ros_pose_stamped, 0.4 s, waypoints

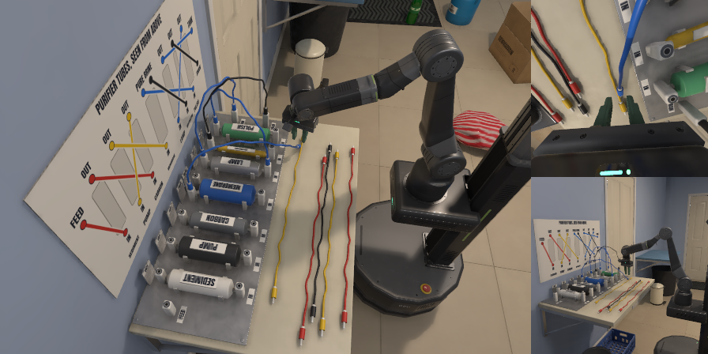R 556 22 73, -3 -10 -99, 96 -27 0, 25. Base. Camera 514 917 999, 11 -60 -79, -98 -17 0
pose: {position: {x: 0.5558, y: 0.0222, z: 0.0727}, orientation: {x: 0.795, y: 0.604, z: -0.042, w: 0.030}}
gripper: {position: 0.0253}
base: {forward: 0.0000, left: 0.0000, turn_left: 0.000}

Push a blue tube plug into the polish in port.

pose: {position: {x: 0.5549, y: 0.0163, z: 0.0300}, orientation: {x: 0.795, y: 0.604, z: -0.042, w: 0.030}}
